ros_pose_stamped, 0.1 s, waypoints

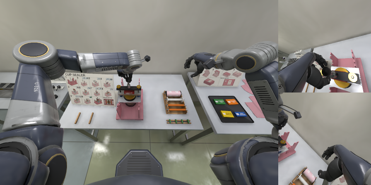R 502 -271 1192, 25 7 -97, 93 25 26, 43, tips 14 18 125, 24 75 125, 6 76 125, -10 40 66, -21 39 60. L 570 76 1069, -1 2 -100, -83 -55 0, 35, tips 15 -22 124, 23 -72 125, 6 -72 125, -10 -40 66, -22 -39 60. Base. Head 0 52. Camera 109 -2 1510, 61 0 -79, 0 -100 0
right_pose: {position: {x: 0.5024, y: -0.2715, z: 1.1924}, orientation: {x: 0.605, y: 0.786, z: 0.104, w: 0.078}}
right_gripper: {position: 0.0427}
right_thumb: {thumb_x: 0.0145, thumb_y: 0.0179, thumb_z: 0.1245}
right_index: {index_x: 0.0242, index_y: 0.0754, index_z: 0.1252}
right_middle: {middle_x: 0.0062, middle_y: 0.0758, middle_z: 0.1254}
right_ring: {ring_x: -0.0097, ring_y: 0.0402, ring_z: 0.0659}
right_little: {little_x: -0.0209, little_y: 0.0388, little_z: 0.0597}
left_pose: {position: {x: 0.5702, y: 0.0763, z: 1.0688}, orientation: {x: -0.881, y: 0.473, z: 0.008, w: 0.004}}
left_gripper: {position: 0.0349}
left_thumb: {thumb_x: 0.0148, thumb_y: -0.0222, thumb_z: 0.1237}
left_index: {index_x: 0.0233, index_y: -0.0721, index_z: 0.1253}
left_middle: {middle_x: 0.0065, middle_y: -0.0720, middle_z: 0.1249}
left_ring: {ring_x: -0.0100, ring_y: -0.0405, ring_z: 0.0658}
left_little: {little_x: -0.0217, little_y: -0.0393, little_z: 0.0596}
base: {forward: 0.0000, left: 0.0000, turn_left: 0.000}
head: {pan: 0.000, tilt: 0.908}

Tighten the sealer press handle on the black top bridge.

right_pose: {position: {x: 0.5024, y: -0.2718, z: 1.1923}, orientation: {x: 0.606, y: 0.785, z: 0.104, w: 0.078}}
right_gripper: {position: 0.0439}
right_thumb: {thumb_x: 0.0146, thumb_y: 0.0180, thumb_z: 0.1246}
right_index: {index_x: 0.0240, index_y: 0.0763, index_z: 0.1252}
right_middle: {middle_x: 0.0062, middle_y: 0.0757, middle_z: 0.1255}
right_ring: {ring_x: -0.0098, ring_y: 0.0402, ring_z: 0.0655}
right_little: {little_x: -0.0206, little_y: 0.0387, little_z: 0.0597}
left_pose: {position: {x: 0.5687, y: 0.0753, z: 1.0688}, orientation: {x: -0.948, y: 0.319, z: 0.015, w: 0.003}}
left_gripper: {position: 0.0339}
left_thumb: {thumb_x: 0.0149, thumb_y: -0.0220, thumb_z: 0.1238}
left_index: {index_x: 0.0233, index_y: -0.0722, index_z: 0.1252}
left_middle: {middle_x: 0.0065, middle_y: -0.0721, middle_z: 0.1249}
left_ring: {ring_x: -0.0101, ring_y: -0.0403, ring_z: 0.0650}
left_little: {little_x: -0.0215, little_y: -0.0394, little_z: 0.0596}
base: {forward: 0.0000, left: -0.0003, turn_left: 0.000}
head: {pan: -0.003, tilt: 0.906}
